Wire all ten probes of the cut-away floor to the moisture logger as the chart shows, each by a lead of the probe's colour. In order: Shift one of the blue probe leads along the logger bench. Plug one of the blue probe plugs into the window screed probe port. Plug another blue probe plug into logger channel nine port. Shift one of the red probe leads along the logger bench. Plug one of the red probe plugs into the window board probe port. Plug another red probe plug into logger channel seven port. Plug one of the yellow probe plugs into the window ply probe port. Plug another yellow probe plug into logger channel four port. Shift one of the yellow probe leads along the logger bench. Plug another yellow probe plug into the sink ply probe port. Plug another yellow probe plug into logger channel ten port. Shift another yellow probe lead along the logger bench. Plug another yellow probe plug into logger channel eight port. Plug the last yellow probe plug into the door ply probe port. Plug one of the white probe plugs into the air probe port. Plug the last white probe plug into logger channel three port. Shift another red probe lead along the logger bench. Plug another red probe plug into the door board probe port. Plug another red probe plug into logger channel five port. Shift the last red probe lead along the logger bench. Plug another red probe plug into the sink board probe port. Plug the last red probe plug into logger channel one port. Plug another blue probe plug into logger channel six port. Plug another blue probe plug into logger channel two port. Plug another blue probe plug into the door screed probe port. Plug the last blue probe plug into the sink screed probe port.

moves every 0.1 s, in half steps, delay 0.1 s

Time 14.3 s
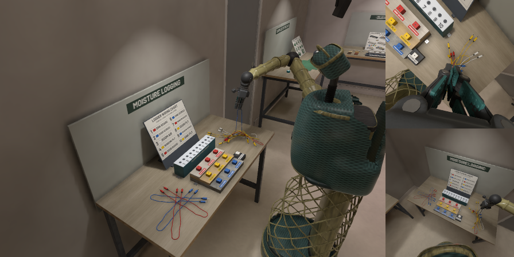C531 R575707671479598501509500600003e689643735

R496464540
R496464540
R498460534
R498454526
R499446514
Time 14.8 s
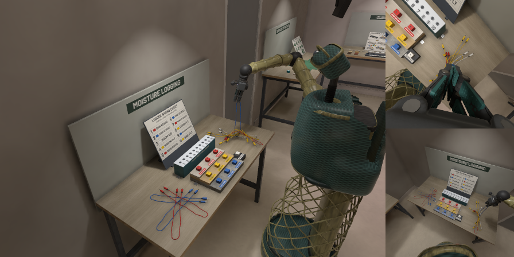C531 R574697681479598501509500600003e694643735

R499438504
R500432498
R500432498e498482493
R500444498500500500500
R499462498
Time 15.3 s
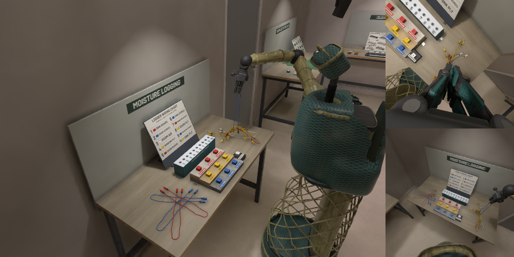C531 R574680683479598502509500600002e694638733

R499478498
hold
hold
hold
hold
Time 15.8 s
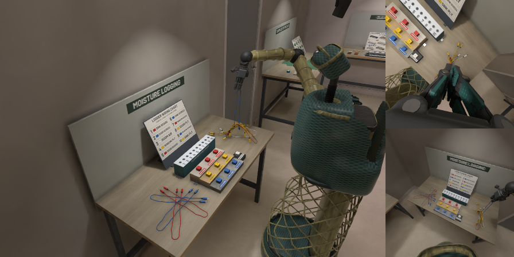C531 R574676683479598502509500600002e694637732

hold
hold
hold
hold
hold
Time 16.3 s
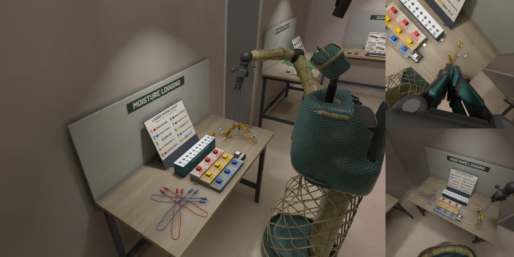C531 R574676683479598502509500600002e694637732

hold
hold
hold
hold
hold
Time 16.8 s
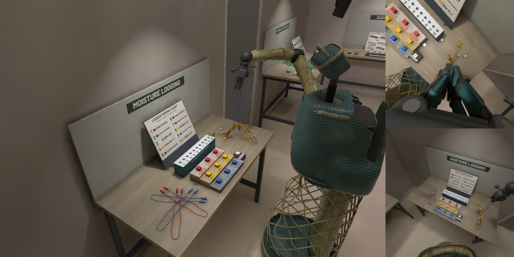C531 R574676683479598502509500600002e694637732

hold
hold
hold
hold
hold
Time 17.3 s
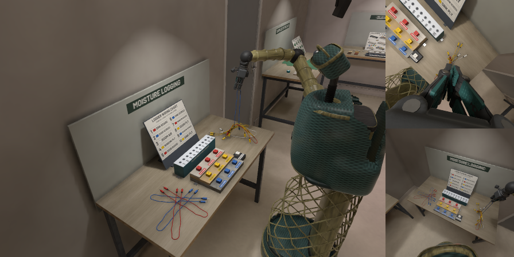C531 R574676683479598502509500600002e694637732

hold
hold
hold
hold
hold
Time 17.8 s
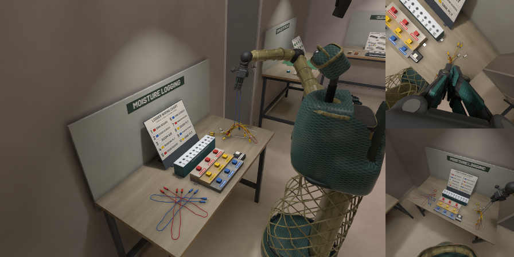C531 R574676683479598502509500600002e694637732

hold
R500430498
R500384498
R501470494
R499574496
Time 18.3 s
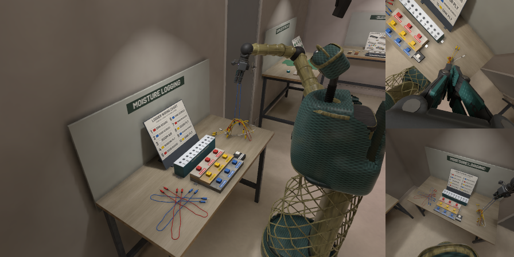C531 R574664682479598502510500600002e694632730

R497522503
R499428504e496478491
R504478493e496498499
R501582488e503534515
R495588495
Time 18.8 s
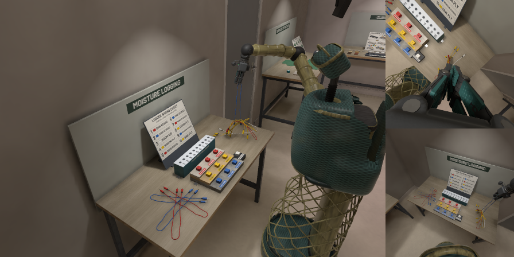C531 R574671682479598502510500600002e694635732

R497534503
hold
R505496497
hold
hold
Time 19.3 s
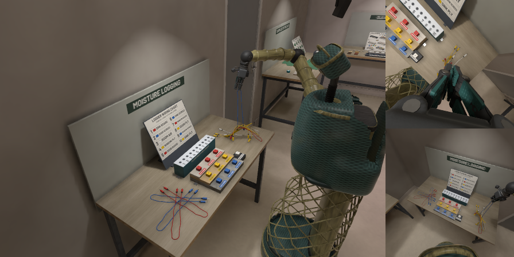C531 R574676683479598502510500600002e694637732

R496500499
R499500498
R499498496
R497498495
hold
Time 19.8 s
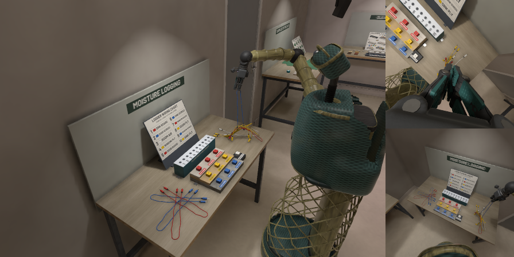C531 R573676682479598502509500600002e693636732

hold
hold
hold
hold
hold
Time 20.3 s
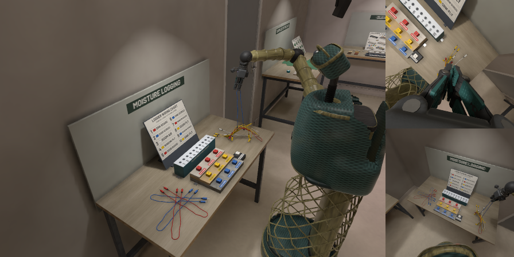C531 R573676682479598502509500600002e693636732

hold
hold
hold
hold
hold
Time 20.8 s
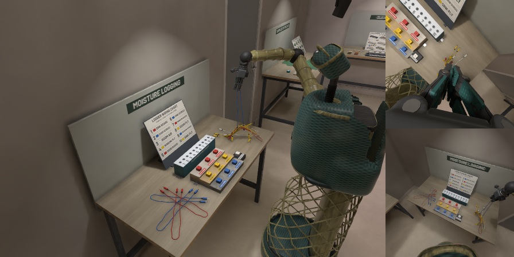C531 R573676682479598502509500600002e693636732

hold
R500412498
R500352498
R501460494
R499594494e502538517
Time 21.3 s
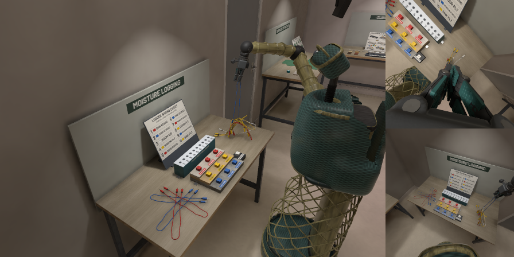C531 R573661682479598502510500600002e693630730

R497528503e499514506
R500408508e496468485
R504472493e499492498
R502590482
R492528490
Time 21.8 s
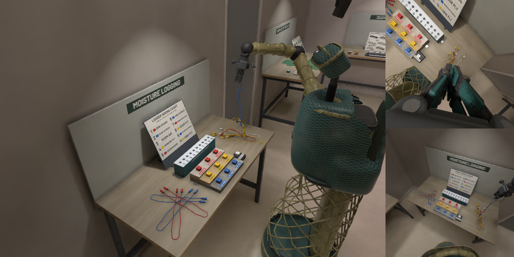C531 R574669682479598502510500600002e693633731

R494408501
R506476501
R508608500e505546522
R500614502
R495546505
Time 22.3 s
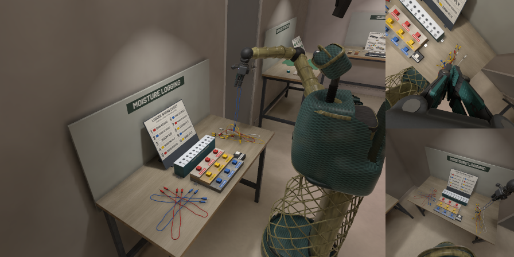C531 R573676683479598502510500600002e693636732

R501502496
hold
hold
hold
R499504506
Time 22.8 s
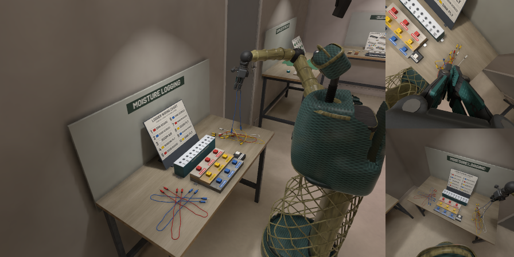C531 R573676682479598502510500600002e693636732

R501502504
hold
R500498498
hold
hold
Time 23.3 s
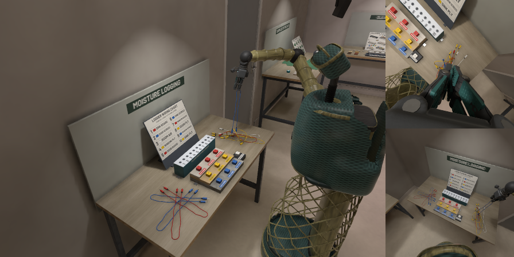C531 R573676683479598502509500600002e694637732

hold
hold
hold
hold
hold
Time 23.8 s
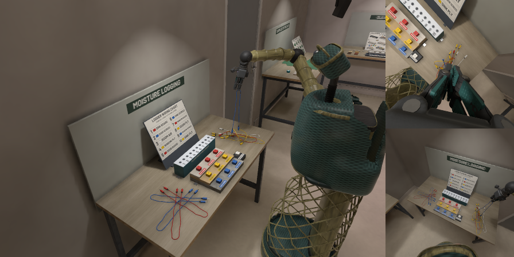C531 R573676683479598502509500600002e694637732

hold
hold
hold
hold
hold
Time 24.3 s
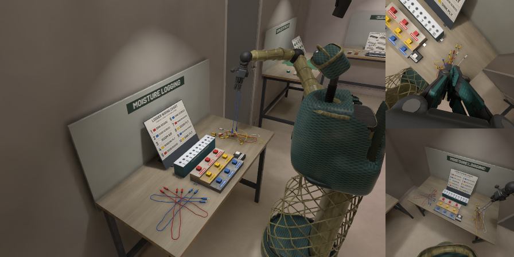C531 R573676683479598502509500600002e694637732

hold
hold
hold
hold
hold
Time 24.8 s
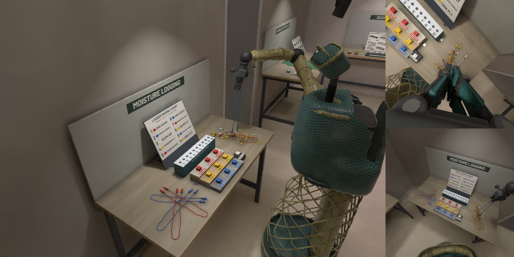C531 R573676683479598502509500600002e694637732

hold
hold
hold
hold
hold
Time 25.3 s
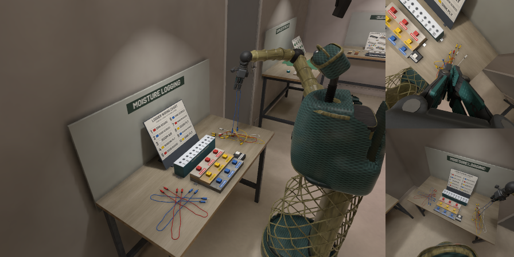C531 R573676683479598502509500600002e694637732

hold
hold
hold
hold
hold
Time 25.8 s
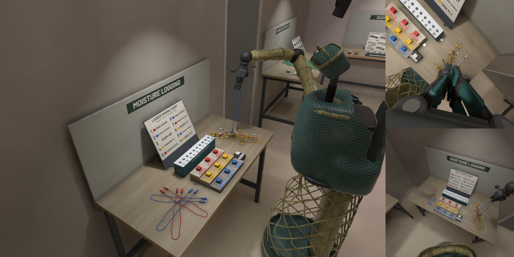C531 R573676683479598502509500600002e694637732

hold
hold
hold
hold
R490500514499494496500
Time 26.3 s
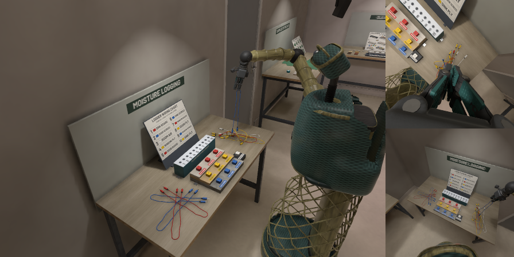C531 R573676683479598502509500600002e694637732

R483500529500488492500
R477502536500486492500
R477502536502486492500
R479500534502486490500
R479500536502484490500
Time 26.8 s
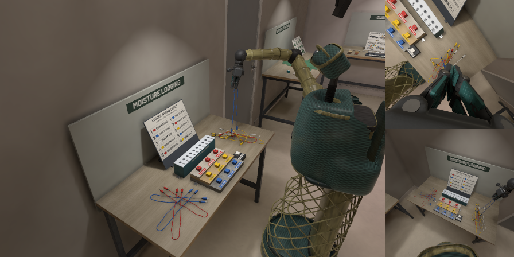C531 R568677693487599499497500600002e688636732

R470502548503478488500
R462502565504474484500
R456502572506472483500
R456504570506472483500
R459502568508472483500
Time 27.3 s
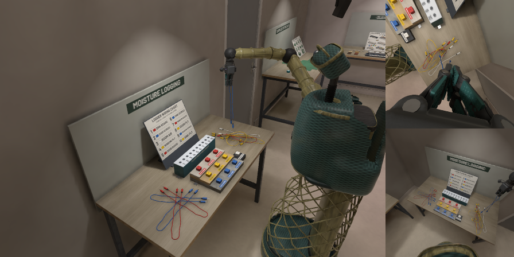C531 R558678710502600500473501596002e676634730

R461502569510470486500
R461502569510470486500e442500484
R462502571510472484500e438502483
R460502571512472484500
R461502567513472487500e445482472
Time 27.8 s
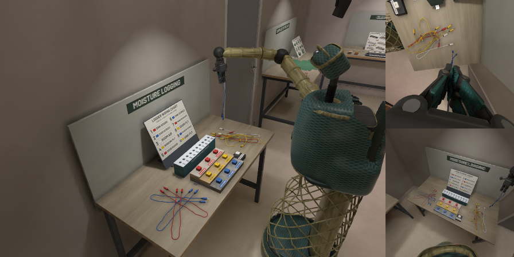C531 R548678730516598509448501585002e659634725

R471502553511476488500e458476471
R478498538508482492500e466482477
R481498535508484494500e473490483
R481502535508486494500
R481502535508486494500
